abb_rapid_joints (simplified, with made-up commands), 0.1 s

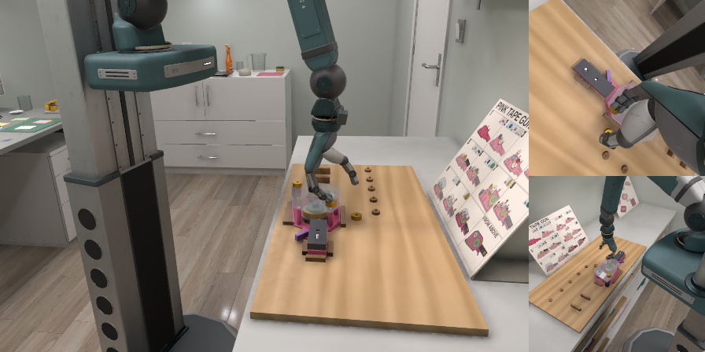R joints -5 55 108 17 168, 527 31 116, 57 17 -80, -77 -23 -59, 53, tips 15 13 124, 24 80 126, 6 81 126. Torso joints 836. Base. Camera 771 -843 493, -41 84 -36, 90 43 -3
MoveAbsJ [-4.7,55.5,108.3,16.9,167.9], v10, fine, tool0;
g_MoveTo 53.0;
Set_thumb [15.0,12.7,124.4];
Set_index [24.3,80.0,126.0];
Set_middle [6.3,81.5,125.9];
Set_torso [835.8];
Set_base [0.0,0.0,0.0];

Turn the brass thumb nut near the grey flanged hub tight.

MoveAbsJ [-4.2,54.6,109.5,16.0,153.5], v50, fine, tool0;
g_MoveTo 60.9;
Set_thumb [15.1,12.8,124.4];
Set_index [24.8,91.2,126.2];
Set_middle [6.1,86.6,126.5];
